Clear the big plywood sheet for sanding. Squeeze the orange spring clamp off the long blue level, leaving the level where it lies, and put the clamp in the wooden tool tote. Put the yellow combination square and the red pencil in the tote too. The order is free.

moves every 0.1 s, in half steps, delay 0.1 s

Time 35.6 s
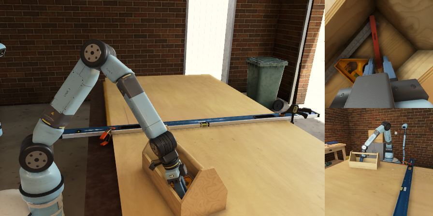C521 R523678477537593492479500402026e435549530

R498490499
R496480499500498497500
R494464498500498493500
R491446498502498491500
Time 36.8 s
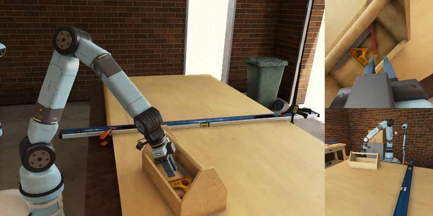C521 R511651474541591495478504403026e409535526

hold
hold
hold
R488488496499498504540
R475480496498496506540
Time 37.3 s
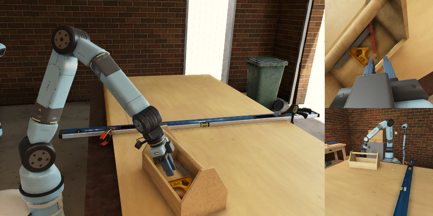C521 R510651474540591495478504403026e408535527

R456470502496492512540
R440466513496488519538
R424466531494482528500
R412470547494478535500
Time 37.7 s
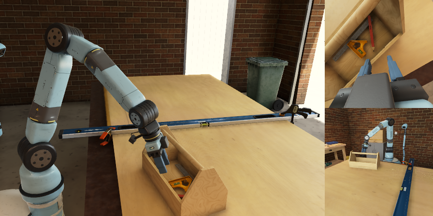C521 R498644476528596495487498401059e398531526

R407476565491476538500e430482480
R406480572490476540500e434484468
R417482568491478538500e450488467
R430484557492480534500e466492472
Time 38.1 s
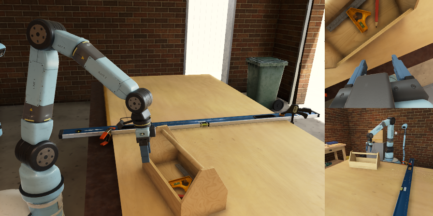C521 R481640489505600492503491400070e384528520

R448488543495486524500e479496482
R464492528496492515500
R482496514498496509500
hold
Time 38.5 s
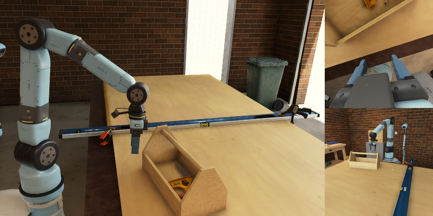C521 R472639497491599487514489402070e380527516

hold
hold
R496498502
R496500509498498503500
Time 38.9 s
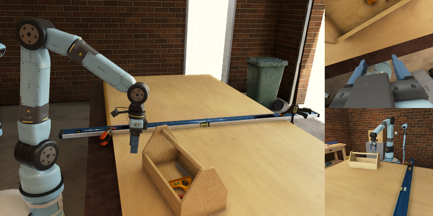C521 R471639497490599488514489402070e380527517

R490506523492494507500
R486512542487492508500
R477516555480490510500e504502525
R471520568472486511500e508504536
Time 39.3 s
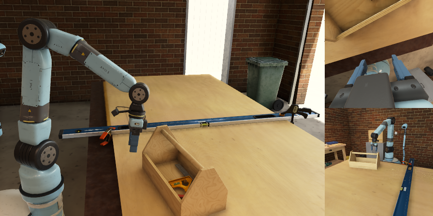C521 R469641503486597480519483403070e381528521

R465524576464482511500e509506549
R458526583461478508500e506510559
R454524585455474504500e501512566
R451520588450470497500e496514572
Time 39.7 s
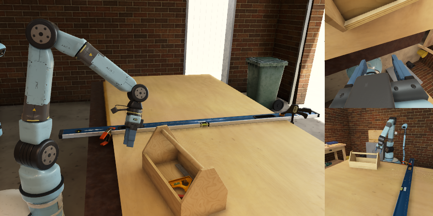C521 R461646520485587453534460415070e382529533

R452518591447464491500e491516576
R451516593448458483500e484520578
R451512596451454476500e477522580
R450510600456448469500e470524577
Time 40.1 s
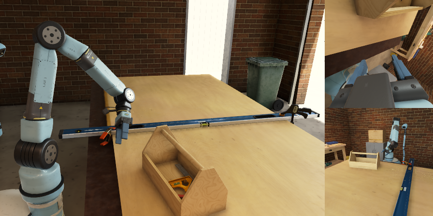C521 R451651540510562422548428450070e379533550

R448510606462442464500e464526575
R443510613472436461500e457526570
R438512616482432461500e452526564
R431516613490432463500e449528559
